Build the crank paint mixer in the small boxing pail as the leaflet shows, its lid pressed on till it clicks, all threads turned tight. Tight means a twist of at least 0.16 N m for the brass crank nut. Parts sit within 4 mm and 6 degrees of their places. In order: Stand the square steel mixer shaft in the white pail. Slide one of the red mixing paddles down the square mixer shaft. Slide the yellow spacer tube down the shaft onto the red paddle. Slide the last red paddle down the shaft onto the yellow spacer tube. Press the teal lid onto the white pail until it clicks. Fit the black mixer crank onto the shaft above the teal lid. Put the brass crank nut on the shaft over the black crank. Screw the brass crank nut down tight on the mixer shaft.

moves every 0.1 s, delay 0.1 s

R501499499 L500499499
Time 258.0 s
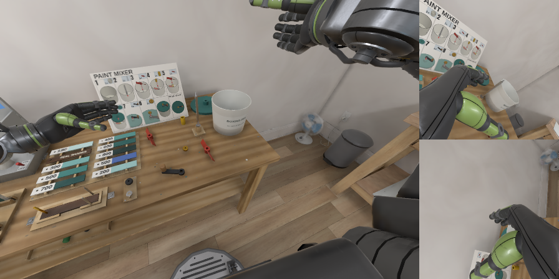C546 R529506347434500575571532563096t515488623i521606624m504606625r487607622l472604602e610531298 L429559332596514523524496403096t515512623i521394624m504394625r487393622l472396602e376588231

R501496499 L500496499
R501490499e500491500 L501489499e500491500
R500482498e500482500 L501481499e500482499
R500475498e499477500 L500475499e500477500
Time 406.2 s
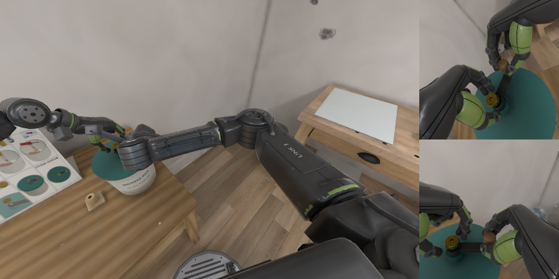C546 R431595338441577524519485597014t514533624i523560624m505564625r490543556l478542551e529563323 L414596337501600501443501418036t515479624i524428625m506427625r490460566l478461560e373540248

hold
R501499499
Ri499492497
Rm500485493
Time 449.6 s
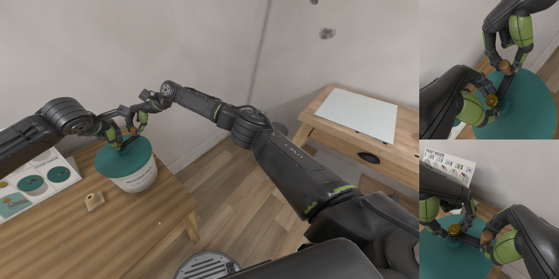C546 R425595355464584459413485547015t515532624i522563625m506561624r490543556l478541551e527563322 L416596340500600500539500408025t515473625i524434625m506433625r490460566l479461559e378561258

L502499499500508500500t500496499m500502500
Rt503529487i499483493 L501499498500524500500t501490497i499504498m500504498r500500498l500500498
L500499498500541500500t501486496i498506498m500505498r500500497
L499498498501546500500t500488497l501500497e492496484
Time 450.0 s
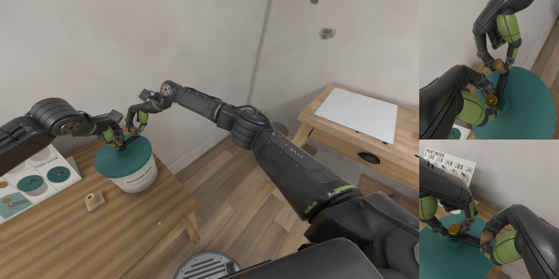C546 R425595355464584459413485547015t515532624i524563625m506561624r490543556l478541551e527563322 L416596339500600499504499400021t516470624i524435625m506434625r490460564l479461558e375562252

L500498499501545500500t500487496i499508498m500506498r500500497
L500498500501545500500t499486496m500507498r500500497l501500498
L500498500501545499500t499487496l500500498
L500498500500545500500t499488496m500506498r500500497l500500498
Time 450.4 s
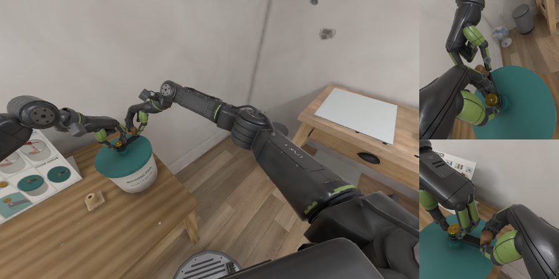C546 R425595355464584459413485547015t515532624i524563625m506561624r490543556l478541551e527563322 L415596340500600500439500420020t516470624i524435625m506434625r491460561l479461555e375562252

L501499499500548500500t499489497i498507498l500500498
L501499499500552500500r500499497l500499498
L501499500501554500500t499490497i499506498m500505498l500499498e529492544
L501499500501554500500
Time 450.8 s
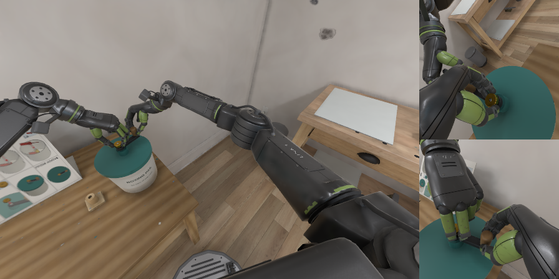C546 R425596355464584459413485547015t515532624i524563625m506561624r490543556l478541551e527563322 L415596340500600500403500475020t516470624i524435625m506434625r491460558l479460553e381563263

L501499500501554501500r499499498l500499499
L502499499500549501500
L502498499500531501500t499489497m500506498r499499499l500499499
L502499498500513501500t499491498i499505499m500504499
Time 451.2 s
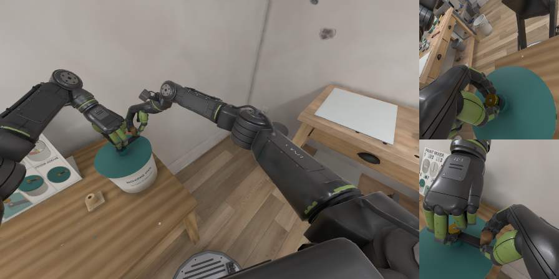C546 R425596355464584459413485547015t515532624i524563625m506561624r490543556l478541551e527563322 L415596340501600500412501547020t516470624i524435625m506434625r490459556l478459552e397558281

L500499498500505501500t500497500i500501500m500501500e508493505
L500499498500498501500t500501500i500498500m500499500r500500501l500501501
L501499498500476501500t500503500i500496500m500497500
L501499498500454501500t500506500i500495500m500495500e461510465
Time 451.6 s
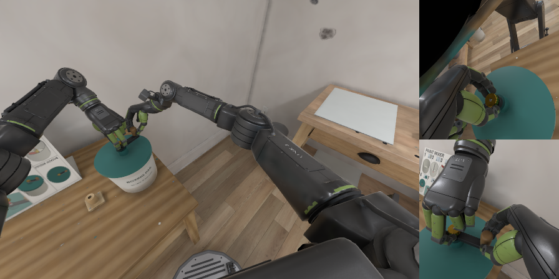C546 R425595355464584459413485547015t515532624i524563625m506561624r490543556l478541551e527563322 L415596340500600500408500540024t516472624i524433625m506432625r490458557l478459552e395557280

L500498497500444500500t500507500i500495500m500494500r501502503l501502502
L501498497500442499500m500496500r500501506l501502503
L503498498501444499500i499499500m500499500l501501505e469504456
L504498499501447500500t499501500m500501500r500500503
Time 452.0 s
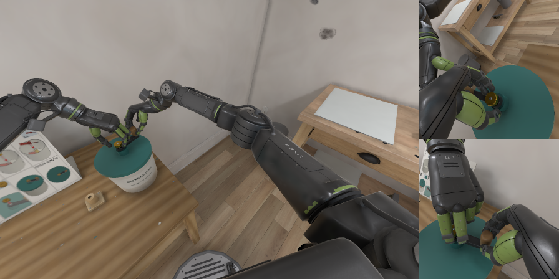C546 R425595355464584459413485547015t514532624i524562625m506561624r490543556l478541551e528563322 L415596339499600499409499458036t516478624i524428625m506427625r490460562l479461555e379560260

L504498499501451499500r500500502l500500503
L503498499501455499500r500500502
L502498499500458499500r500500502l500500502
L503499499500458499500r500500502
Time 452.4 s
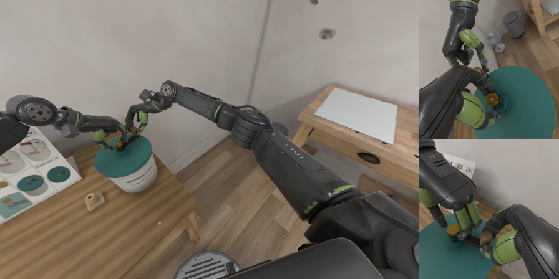C546 R425595355464584459413485547015t514532624i524562625m506561624r490543556l478541551e527563322 L415596339500600500457500410035t515479624i523428625m506428625r490460565l478461558e373558250

L504499499500458500500e503509505
L503498500500455500500e509521515
L502499500499450500500
L502499500500456500500
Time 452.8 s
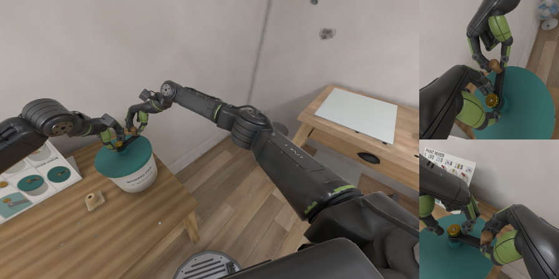C546 R425595355464584459413485547015t514532624i524562625m506561624r490543556l478541551e527563322 L416596339500600500525500403035t515479624i523428625m506428625r490460566l479461559e377562255

L502498500500477501500
hold
L501499498500499500500
hold
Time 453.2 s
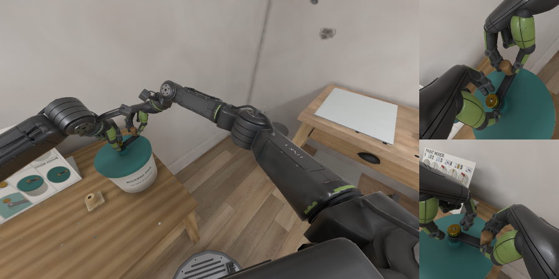C546 R425595355464584459413485547015t514532624i524562625m506561624r490543556l478541551e527563322 L416596340500600500544500410035t515479624i523428625m506428625r490460566l479461559e378563259

L501499499
hold
Lt500495500i500504500m500505500
L502499499500502500500
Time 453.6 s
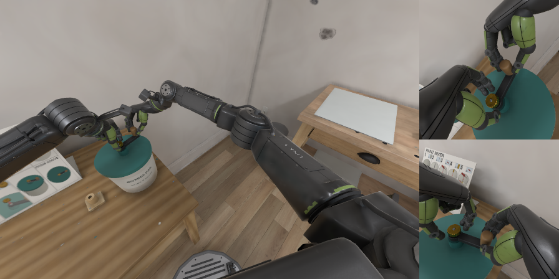C546 R425595355464584459413485547015t514532624i524562625m506561624r490543556l478541551e527563322 L416596340500600500545500410035t515478624i523429625m506428625r490460566l479461559e378563259

L503499499500504500500i500505500m500505500
L502498499500504500500t500496500i500505500m500505500
L502498499500504500500t500501500i501500500m500501500
Rt505529487i497483493 L502499499500505500500t500496499i500501499m500502499r500500499
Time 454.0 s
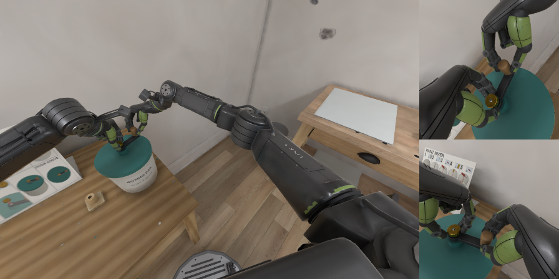C546 R425595355464584459413485547015t514532624i524562625m506561625r490543556l478541551e527563322 L416596340500600500539500408024t515473624i524434625m506433626r490460566l479461559e378563258

L501499499500507500500t501490498i499503499m500504498r500500497l500499498
L501498499500522500500t501487496i499505498m500506497l501500497
L501498498500540500500t501488497i499505499m500506498r500500497l501499497
L500498498501547500500t500487496i499507498m500509497r500500497l501499498e491497482
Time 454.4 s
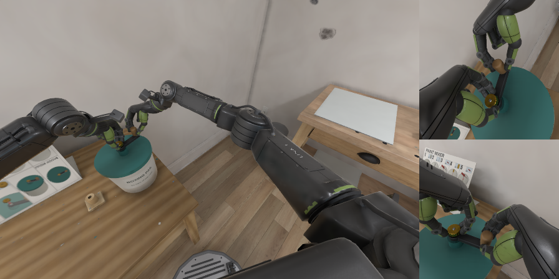C546 R425595355464584459413485547015t515532624i524562625m506561624r490543556l478541551e527563322 L416596339500600499505499400021t516470624i523435625m506434625r490460563l479461557e375563253

L499498499501546500500t500487496i499508498r500500497l501500498
L499498500501544500500r500500497l500500498
L500498500501544500500t499486496r500500497l500500498
L501498500501545500500
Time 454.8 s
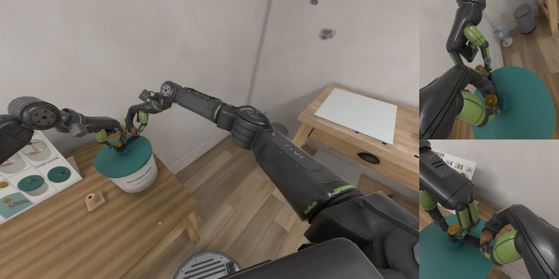C546 R425596355464584459413485547015t515532624i524563625m506561624r490543556l478541551e527563322 L416596339500600500441500419020t517470624i523436624m506434625r490460559l479460554e375563252

L501498500500548500500i499506499r500499498l500499498
L501499499500552500500
L501499500501554500500e528492543
L502499500501554501500t498486496r499499499l500499498
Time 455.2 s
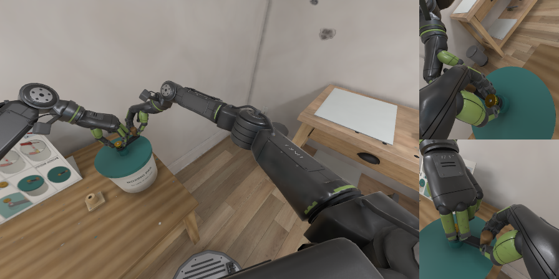C546 R425596355464584459413485547015t515532624i524563625m506561624r490543556l478541551e527563322 L415596340501600500401501483020t516470624i523436625m506435625r490459558l479459552e384563267

L502499500501554501500
L502499500500551501500
L502499499500533501500t498487496r500499499
L502499498500515501500t498490497i500504499m500506498
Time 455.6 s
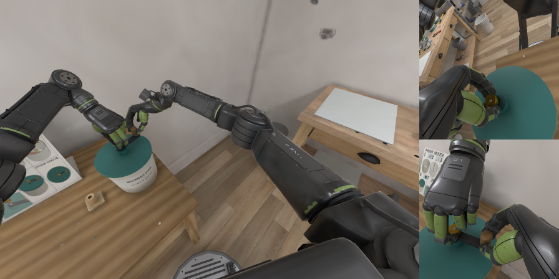C546 R425595355464584459413485547015t515532624i524563625m506561624r490543556l478541551e527563322 L415596340501600500413501549020t516470624i524436625m506435625r490458557l478458551e398558282

L501499498500507502500t499497499i500501499m500502499e509491506
L501499498500500502500t500501500i500499500m500499500r500501501
L501499499500478501500t500503500i499497500m500497500
L501499498500455501500t500505500i499495500m500495500e463510469
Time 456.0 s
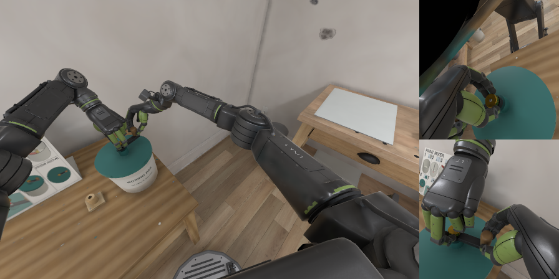C546 R425596355464584459413485547015t515532624i524563625m506561624r490543556l478541551e527563322 L415596340500600500409500542024t517473624i524434625m506433625r490459557l478458551e396557280

L500499497500445500500t499506500i500494500m500495500r500500503l501502502
L500498496500443499500r500501503l501502505e460507452
L502497497500444499500r500499505l500501504
L503498498500446500500r500501506l499499504
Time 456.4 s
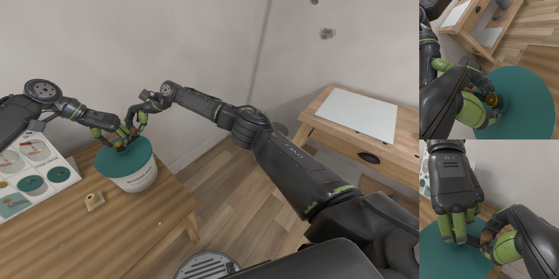C546 R425595355464584459413485547015t515532624i524562625m506561624r490543556l478541551e527563322 L415596339500600500405500470035t516478624i524428625m507428625r490459560l479460554e382560265

L503498499500451500500l500501504
L503498499500456500500l501501504
L503499499500458500500r500500502
L503499499500458499500
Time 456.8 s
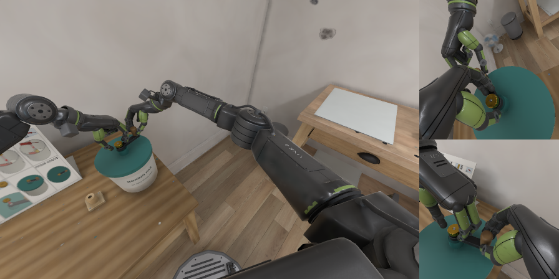C546 R425595355464584459413485547015t515532624i524562625m506561624r490543556l478541551e527563322 L416596339499600499456499410036t516478624i524428625m507428625r490460565l479461559e374557251

L503499499500457499500e503510504
L502499499500455500500e509522514
L502500500500450500500t499500500
L502499500500455500500
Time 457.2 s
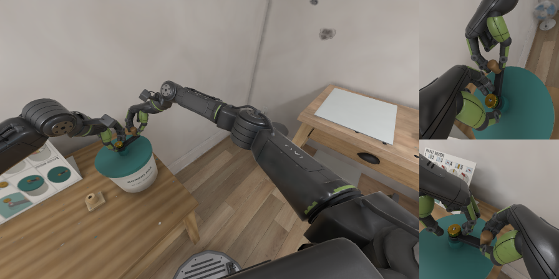C546 R425596355464584459413485547015t515532624i524562625m506561624r490543556l478541551e527563322 L416596339500600500514500401036t516478624i524428625m506428625r490460566l479461559e375562252

L502498500500475501500
hold
hold
hold
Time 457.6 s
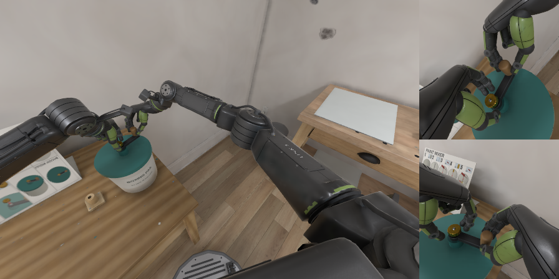C546 R425596355464584459413485547015t515532624i524562625m506561624r490543556l478541551e527563322 L416596340500600501544501410036t515478624i524428625m507428625r490460566l479461559e378563259

hold
hold
hold
Lt500490500i500510500m500511500
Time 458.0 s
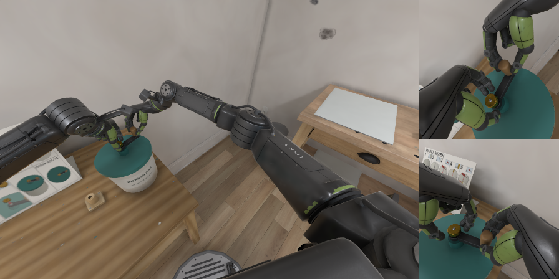C546 R425595355464584459413485547015t515532624i524562625m506561624r490543556l478541551e527563322 L416596340500600500544500410036t515478624i524428625m506428625r490460566l479461559e379563259

L501498498500502500500t500489500i500511500m500512500
Lt500490500i500510500m500507500
L501499498500502500500t501494498i499501499m499503497r500500499
L501499498500503500500t502479492i498507496m499510494r500500497l500500498
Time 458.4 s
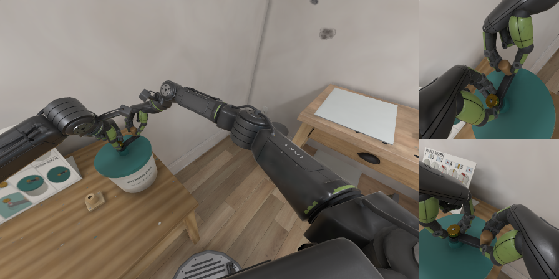C546 R425596355464584459413485547015t515532624i524562625m506561624r490543556l478541551e527563322 L416596339500600500542500409022t515471625i524435626m506434626r490460566l479461559e378563258

L501499498500504500500t503473488i498511495m499513493
L501498499500509500500t502479492i498510496m500511495r500500497l501500497
L501498499500515500500t502477492i498514496m500515495r500500497
L501498499500518500500r500500497l501499498
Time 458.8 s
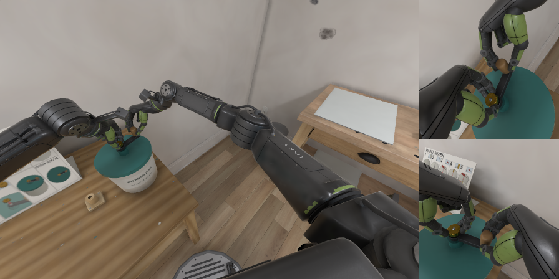C546 R425596355464584459413485547015t515532624i524562625m506561624r490543556l478541551e527563322 L416596339500600500532500405019t516469623i523435624m506434625r490460563l479461557e377563257

L501498499501518500500t501477491r500500497l500500498
L501498499501518500500
L501498499500518500500t500476491m499513494r500500497l500500498
L501498499500518500500t500475490m499514494l500499498
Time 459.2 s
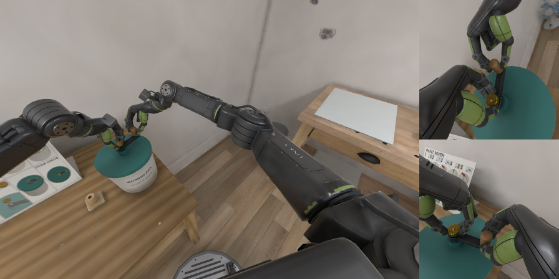C546 R425595355464584459413485547015t515532624i524562625m506561624r490543556l478541551e527563322 L416596339500600500504500400019t517469623i524436625m506435625r490460560l479461554e375563253

L501498499500518500500t499477491i498512496m500513494r500499498l500499498
L501498499500518500500l500499498
L501498498501517500500r500499499
L501498499501511500500
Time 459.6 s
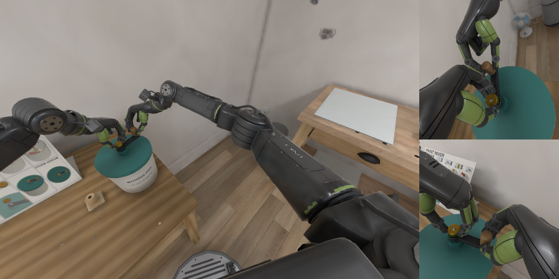C546 R425596355464584459413485547015t515532624i524563625m506561624r490543556l478541551e527563322 L416596339500600500474500403019t516469623i523435625m506435625r490459557l478459552e374564250

L501498499500504500500r499499499l500499499
hold
Lt500473490i498514496m499515494r499499499
Lt500470487i498516495m499516493r500498499
Lt501467485i498518494m499518492
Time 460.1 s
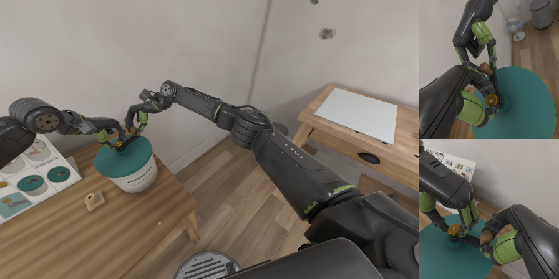C546 R425595355464584459413485547015t515532624i524563625m506561624r490543556l478541551e527563322 L416596339500600500470500404019t516469623i523436625m506435625r490458556l478458551e374564250

hold
Rt504530486i496482493m500489495 L501497498i497517494
Lt501469486i497516494
hold
